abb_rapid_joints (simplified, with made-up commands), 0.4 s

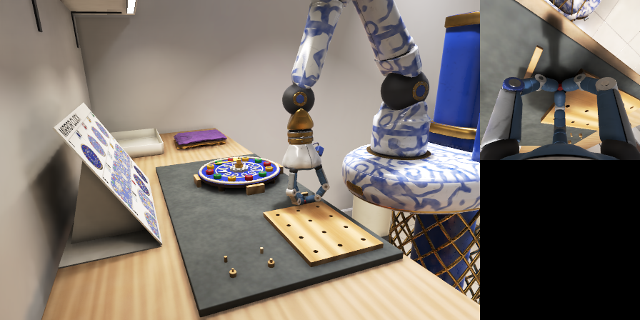R joints 2 24 2 137 23 20 -113, 371 33 841, 0 14 -99, -1 99 14, 8, tips 0 -12 132, 11 6 132, -11 6 133. Torso joints 532. Base. Camera 741 656 1176, -30 -91 -29, -94 33 -4
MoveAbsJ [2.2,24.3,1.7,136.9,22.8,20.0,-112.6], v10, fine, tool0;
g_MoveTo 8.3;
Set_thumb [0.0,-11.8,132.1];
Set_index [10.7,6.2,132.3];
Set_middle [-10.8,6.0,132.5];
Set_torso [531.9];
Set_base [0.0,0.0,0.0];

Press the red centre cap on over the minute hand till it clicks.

MoveAbsJ [0.4,19.3,-0.6,136.5,20.2,25.4,-109.6], v80, fine, tool0;
g_MoveTo 0.0;
Set_thumb [0.0,-8.0,130.0];
Set_index [5.1,3.3,128.8];
Set_middle [-5.6,3.1,128.8];
Set_base [0.0,0.1,0.0];
